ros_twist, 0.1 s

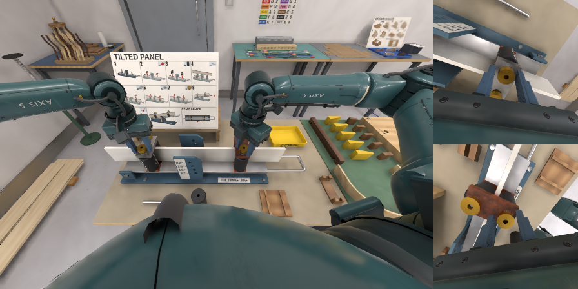R 378 -187 180, 1 0 -100, -92 -40 -1, 37. L 467 141 179, 1 0 -100, 11 99 1, 37. Base. Head -15 49. Camera 105 -20 550, 64 -17 -75, -26 -97 0

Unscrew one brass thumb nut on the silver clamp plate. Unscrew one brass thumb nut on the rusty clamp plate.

right_twist: {linear: {x: 0.000, y: 0.000, z: 0.000}, angular: {x: 0.05, y: 0.03, z: -2.24}}
right_gripper: {position: 0.037}
left_twist: {linear: {x: 0.002, y: 0.004, z: -0.002}, angular: {x: 0.00, y: 0.00, z: -2.26}}
left_gripper: {position: 0.037}
cmd_vel: {linear: {x: 0.000, y: 0.000}, angular: {z: 0.00}}
head: {pan: 0.00, tilt: 0.00}
